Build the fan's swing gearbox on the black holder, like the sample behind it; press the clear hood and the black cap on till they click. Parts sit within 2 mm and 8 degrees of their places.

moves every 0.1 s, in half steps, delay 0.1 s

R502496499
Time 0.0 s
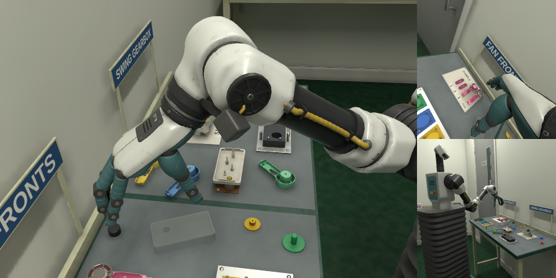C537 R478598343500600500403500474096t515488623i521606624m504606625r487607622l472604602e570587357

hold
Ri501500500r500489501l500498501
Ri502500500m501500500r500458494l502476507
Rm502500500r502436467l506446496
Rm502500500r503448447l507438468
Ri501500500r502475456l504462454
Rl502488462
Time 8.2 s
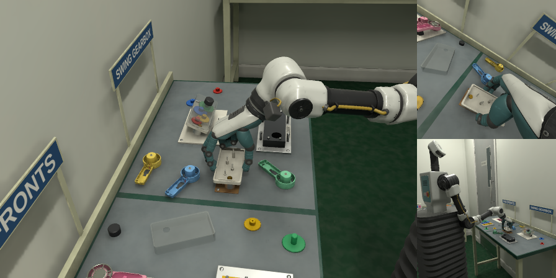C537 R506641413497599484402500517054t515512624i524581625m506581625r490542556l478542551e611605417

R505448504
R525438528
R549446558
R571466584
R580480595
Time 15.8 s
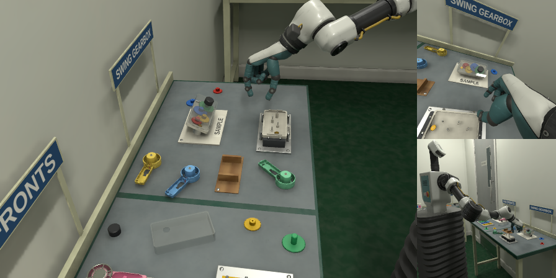C537 R527629470486595473411500546019t515521625i515567626m506543574r490540566l479539560e634568488

R476498553492522506500t501505499i501493498m500500499r500500499l500500499
R476498553492522506500t500505500i500499500m500501500r501500500l500501500
R476500553492524506500t500505499i500496499
R476500553492524506500t501509498i501493498m500500497r500501498l500501498
R476502553492524506500t500501500i499502500m500499500r499500500l500499500
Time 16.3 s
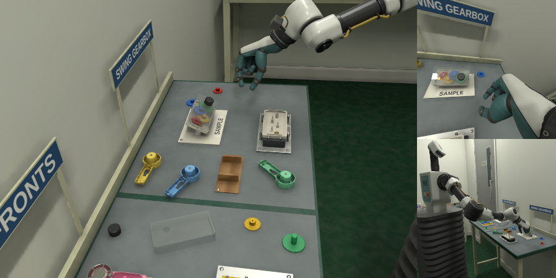C537 R521629484476592470421500562009t515529624i516561625m506544574r491540566l479539559e631568487

R476502551494522507500m500500501
R476502551493522508500m500500502l500500501
R478504552493522508500r500500501
R478504552493522508500
R476508551495524509500
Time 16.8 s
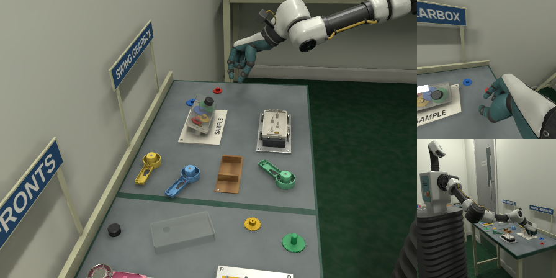C537 R515630495467589469433500574008t515530624i515562625m506544575r490540566l478539559e627573484

R477512549495524509500
R481518544495522509500
R485522537496520507500
R488528526496518507500
R494528515498516506500
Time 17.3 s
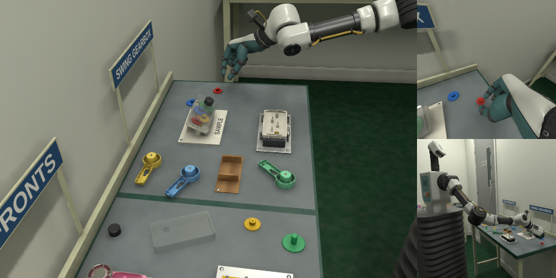C537 R509634509454585472449500586008t515530624i515563625m506544575r490540566l478540559e621579477

R498526506498514506500
R499520502499510504500
R501510498
R501502498
R502498499
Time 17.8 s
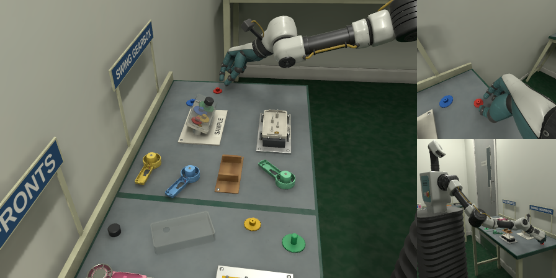C537 R508640511449582475457500590008t515530624i515563625m506544575r490540566l478540559e617584472

hold
hold
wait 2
R503494497
hold
hold
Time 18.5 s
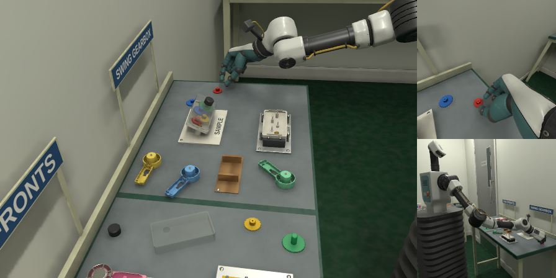C537 R508640511449582475457500590008t515530624i515563625m506544575r490540566l478540559e617584472

hold
R492502500
R483510501
R478518498
R479522494
R484520491
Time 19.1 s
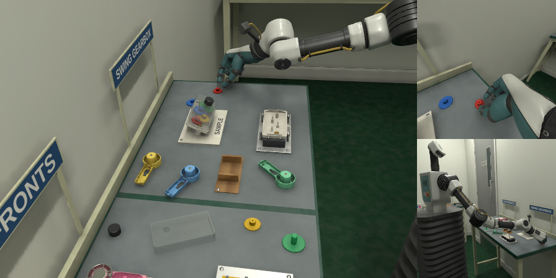C537 R505642512449582475457500590008t515530624i515563625m506544575r490540566l478540559e613585469

R490514493
hold
hold
hold
Rt500505500i501496500
